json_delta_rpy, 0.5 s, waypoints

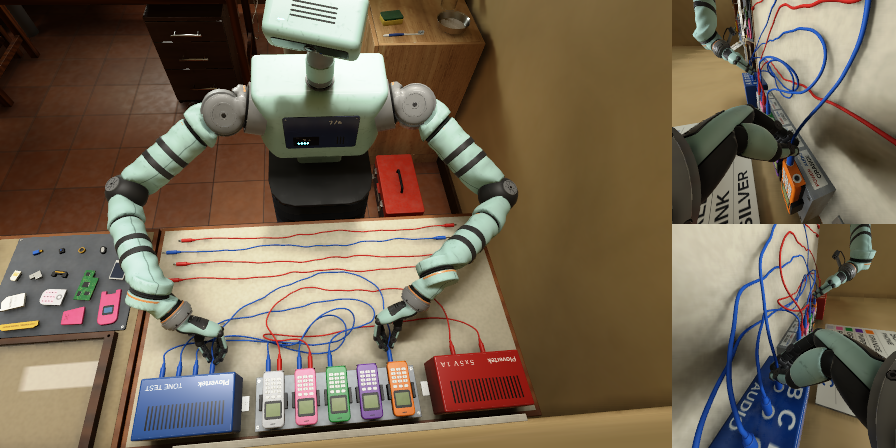R 608 -269 50, 68 1 -73, -1 100 1, 0, tips 15 34 105, 20 42 105, 7 47 107. L 606 126 51, 68 0 -73, 0 100 0, 0, tips 15 -35 105, 22 -42 106, 8 -47 107. Base. Camera 777 -40 892, -51 7 -86, 8 100 4

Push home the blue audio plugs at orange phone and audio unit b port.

{"right": {"position": {"x": 7.4, "y": -0.6, "z": -2.6}, "rotation": {"roll": 0.0, "pitch": 0.0, "yaw": -0.3}, "thumb": {"thumb_x": 0.3, "thumb_y": 17.4, "thumb_z": -7.0}, "index": {"index_x": -2.1, "index_y": -6.6, "index_z": -2.8}, "middle": {"middle_x": -1.8, "middle_y": -10.8, "middle_z": -5.0}}, "left": {"position": {"x": 9.1, "y": 2.8, "z": -1.6}, "rotation": {"roll": 0.3, "pitch": 0.0, "yaw": 0.4}, "thumb": {"thumb_x": 0.0, "thumb_y": -19.2, "thumb_z": -7.9}, "index": {"index_x": -3.8, "index_y": 8.5, "index_z": -3.2}, "middle": {"middle_x": -3.0, "middle_y": 13.2, "middle_z": -6.3}}, "base": {"forward": -0.2, "left": 0.0, "turn_left": 0.0}}
